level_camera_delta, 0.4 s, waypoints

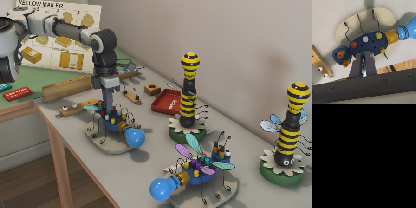R -156 620 1034, 0 100 -1, 48 -1 -88, 10. Base. Camera 1493, 0 51 86, 100 0 0

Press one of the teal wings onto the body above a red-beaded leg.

R500511500500500500491 B500500500
